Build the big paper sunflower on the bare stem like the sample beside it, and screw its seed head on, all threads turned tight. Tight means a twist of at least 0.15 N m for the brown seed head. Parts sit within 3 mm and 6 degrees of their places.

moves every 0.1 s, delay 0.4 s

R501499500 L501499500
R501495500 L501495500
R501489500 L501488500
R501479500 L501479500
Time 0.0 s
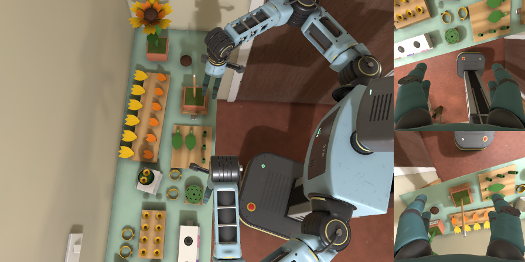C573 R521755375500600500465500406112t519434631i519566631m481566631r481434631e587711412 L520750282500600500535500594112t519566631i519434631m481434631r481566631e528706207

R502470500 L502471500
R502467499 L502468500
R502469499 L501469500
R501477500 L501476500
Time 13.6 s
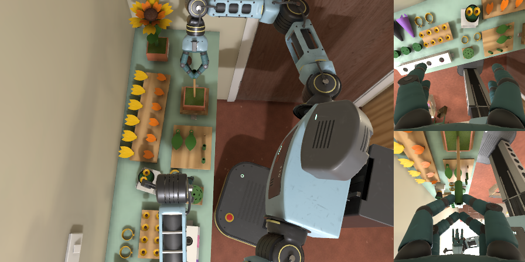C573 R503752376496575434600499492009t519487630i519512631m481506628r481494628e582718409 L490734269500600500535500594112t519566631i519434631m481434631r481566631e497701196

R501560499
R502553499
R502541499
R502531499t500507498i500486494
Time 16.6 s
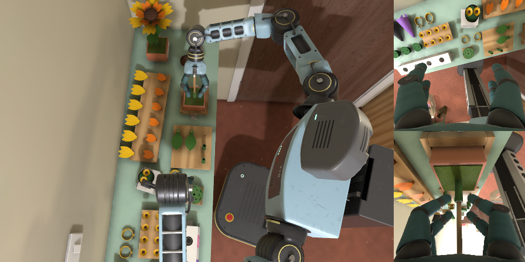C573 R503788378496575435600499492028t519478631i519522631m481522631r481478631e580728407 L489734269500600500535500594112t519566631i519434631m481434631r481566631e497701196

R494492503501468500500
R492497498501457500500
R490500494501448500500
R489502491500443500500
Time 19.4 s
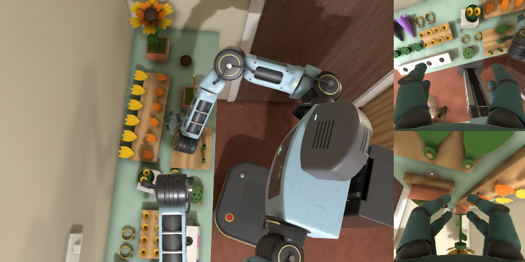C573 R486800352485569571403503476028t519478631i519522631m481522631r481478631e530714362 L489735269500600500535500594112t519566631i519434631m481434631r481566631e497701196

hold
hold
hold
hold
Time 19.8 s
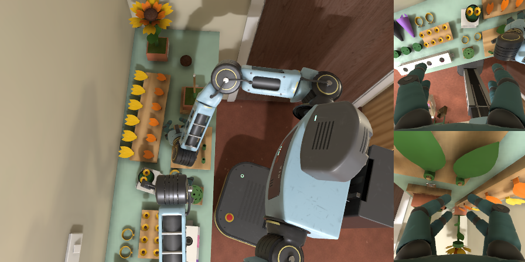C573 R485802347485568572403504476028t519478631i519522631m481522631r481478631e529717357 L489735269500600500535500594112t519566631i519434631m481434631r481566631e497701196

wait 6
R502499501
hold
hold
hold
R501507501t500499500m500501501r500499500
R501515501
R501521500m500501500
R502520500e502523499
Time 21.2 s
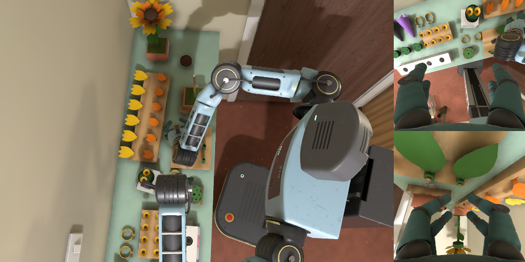C573 R485802347485568571403504476028t519478631i519522631m481522631r481478631e529717357 L489735269500600500535500594112t519566631i519434631m481434631r481566631e497701196

R501514500e502518500
R502508501
hold
hold
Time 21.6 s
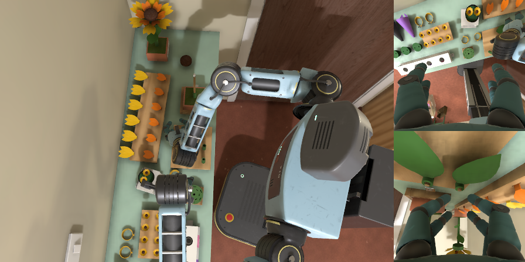C573 R485807347485568572403504476029t519477631i519522631m481523631r481478631e529721355 L489735269500600500535500594112t519566631i519434631m481434631r481566631e497701196

R501500500
hold
hold
hold
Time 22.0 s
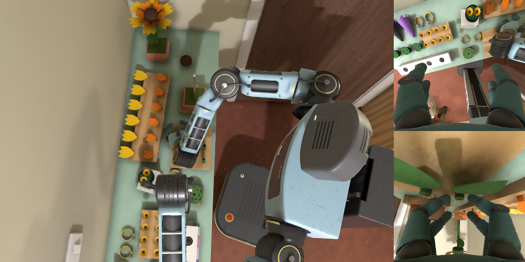C573 R485809347485568572403504476029t519477631i519522631m481523631r481477631e529724356 L489735269500600500535500594112t519566631i519434631m481434631r481566631e497701196

hold
Rt500512500i500489500m500489500r500511500
Rt500504499i500496499m500496499r500505499
Rt500507498i500490497m500491498r500510497
Rt500505500i500495500m500495500r500505500
R500500501t500504501i500497501m500497501r500503501
Rt500498500i500503501m500498501r500502501
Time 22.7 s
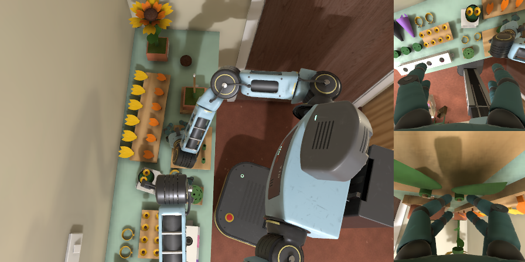C573 R485809347485568571403504476017t519484631i519517631m481517631r481483631e529724356 L489735269500600500535500594112t519566631i519434631m481434631r481566631e497701196

Rt500502499i500497499m500499500
Rt500506497i500492496m500494497r500506497
Rt500510497i500487495m500490495r500510495
R501498500m500490495r500510495
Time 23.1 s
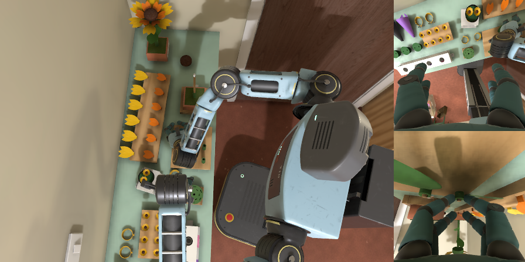C573 R485810347485568571403504476014t519485632i519515631m481513631r481487631e529724356 L489735269500600500535500594112t519566631i519434631m481434631r481566631e497701196

R502491500t500509497i500488495m500493497
R502483500500501500500
R504474500500503500500i500487495r500504498
R508468499500507500500
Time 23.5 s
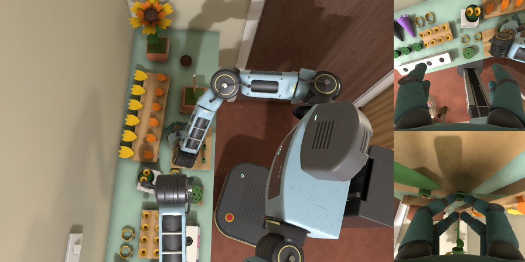C573 R485810347485568571403504476011t519487631i519514630m481507628r481494628e529724356 L489735269500600500535500594112t519566631i519434631m481434631r481566631e497701196

R517463497499517500500
R525460494499529500500
R532459494499541500500
R535459496499549500500e500482499 Le499501501
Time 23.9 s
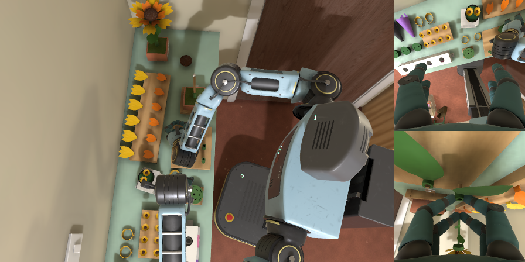C573 R486803347487568572402504479011t519487631i519514630m481507628r481494628e529720357 L489735269500600500535500594112t519566631i519434631m481434631r481566631e497701196

R536459499499554501500e501473502
R536458501499556501500e504468509
R535457504499558501500e508473521
R533456508499558501500e513471529
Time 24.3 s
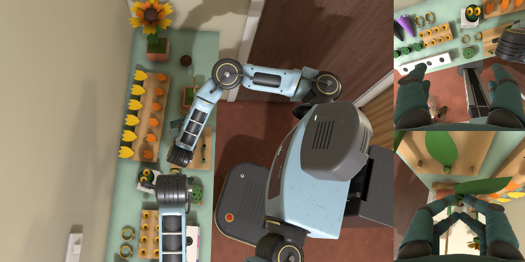C573 R495790344515570570402503518011t519487631i519514630m481506628r481494628e529715359 L489735269500600500535500594112t519566631i519434631m481434631r481566631e497701196

R528455514499559501500e519472538
R524454519500560501500e526474545
R518454524500561501500e532479550
R513455528500561501500e537483551
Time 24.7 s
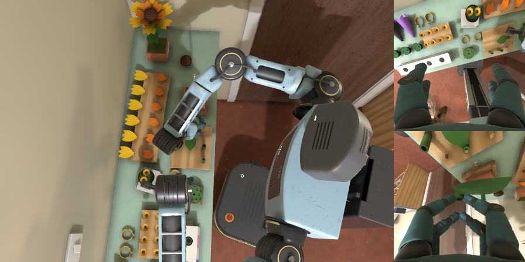C573 R507776345552571547431502572011t519487631i519514630m481506628r481494628e531705365 L489735269500600500535500594112t519566631i519434631m481434631r481566631e497701196

R507457532500560501500e542486549
R501460535500560501500e544492546
R495463538501560501500
R491467539501559500500
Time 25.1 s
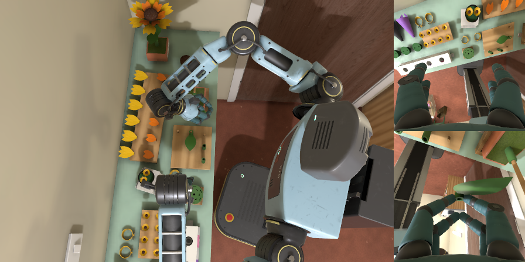C573 R514761350568573505492501600011t519487631i519514630m481506628r481494628e542696380 L489735269500600500535500594112t519566631i519434631m481434631r481566631e497701196

R487472538501557500500
R485477535501554500500
R484484532501547500500
R485490527501539500500
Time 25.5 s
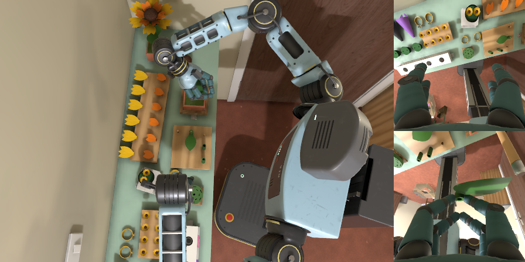C573 R513749361554574461557501582011t519487631i519514630m481506628r481494628e558693395 L489734269500600500535500594112t519566631i519434631m481434631r481566631e497701196

R487498521501528500500
R490505514501519500500
R495509508
R498511503
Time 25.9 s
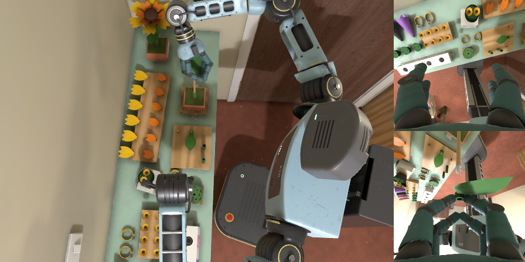C573 R507742372525575439592501539011t519487631i519514630m481506628r481494628e570694402 L490734269500600500535500594112t519566631i519434631m481434631r481566631e497701196

R500508500
hold
hold
R502500499
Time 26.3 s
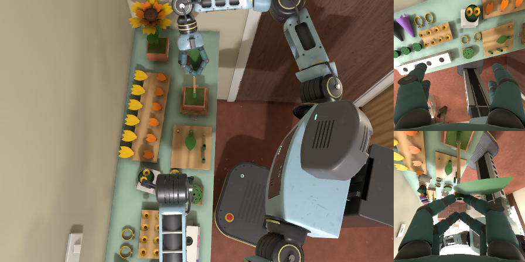C573 R504745376515575436597500523011t519487631i519514630m481506628r481494628e572695404 L489734269500600500535500594112t519566631i519434631m481434631r481566631e497701196

hold
hold
hold
hold
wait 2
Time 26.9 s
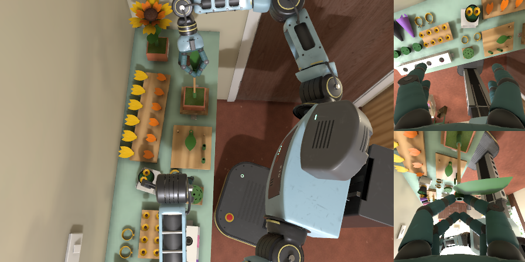C573 R504746376515575436597500523011t519487631i519514630m481506628r481494628e572696404 L489734269500600500535500594112t519566631i519434631m481434631r481566631e497701196

hold
R501499498
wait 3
R501500499
hold
hold
R501501499502499501500
R501502498504497501500
R501502498505495502500
R501502497504495502500
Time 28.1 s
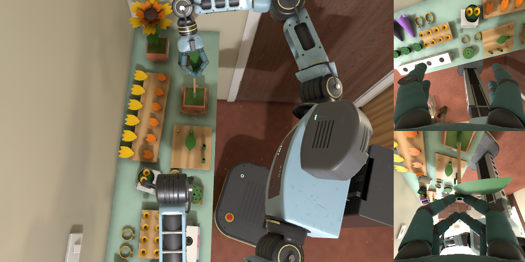C573 R504746376515575436597500523011t519487631i519514630m481506628r481494628e572696404 L489734269500600500535500594112t519566631i519434631m481434631r481566631e497701196

R501503498
R501505498
R502506499
R502505499
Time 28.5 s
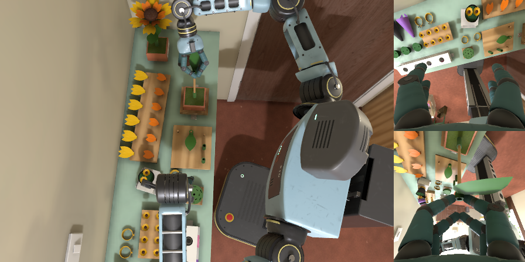C573 R504747375516578440596501527011t519487631i519514630m481506628r481494628e571695403 L489734269500600500535500594112t519566631i519434631m481434631r481566631e497701196

hold
R501501499
hold
hold
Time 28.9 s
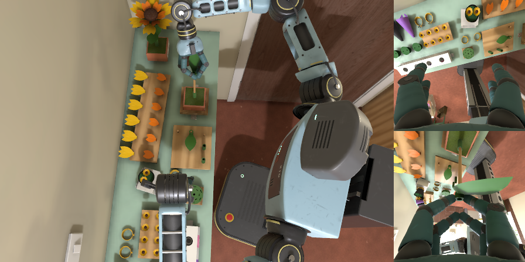C573 R504749375517579441596501528011t519487631i519514630m481506628r481494628e571696403 L489734269500600500535500594112t519566631i519434631m481434631r481566631e497701196

R501508500
R501518500
R501532500
R501543499
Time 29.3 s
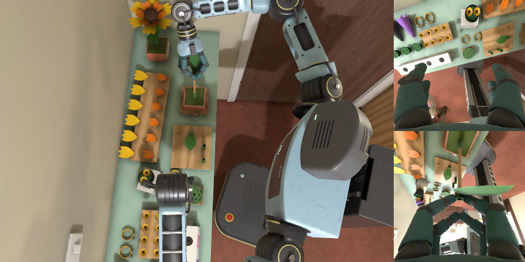C573 R504749375517579441596501528011t519487631i519514630m481506628r481494628e571696403 L490734269500600500535500594112t519566631i519434631m481434631r481566631e497701196

R501554499
R501560499e490528501
R501558499i500488496e491528500
R501551499
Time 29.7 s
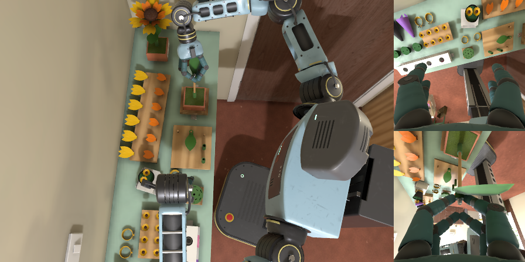C573 R504758375517579441596501528011t519487631i519514630m481506628r481494628e570699404 L490734269500600500535500594112t519566631i519434631m481434631r481566631e497701196

R501539499
R502529499500500500500
R502518500496500501500
R501511501492500501500
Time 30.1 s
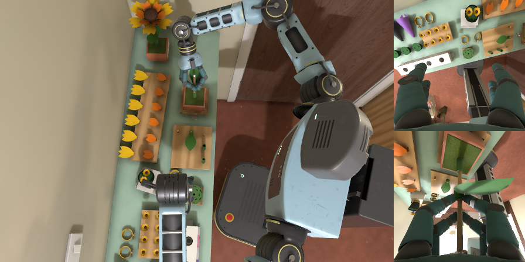C573 R504777375517579441596501528011t519487631i519514631m481506628r481494628e567708404 L489734269500600500535500594112t519566631i519434631m481434631r481566631e497701196

R501505501492500501500
R501503501494500501500
hold
hold
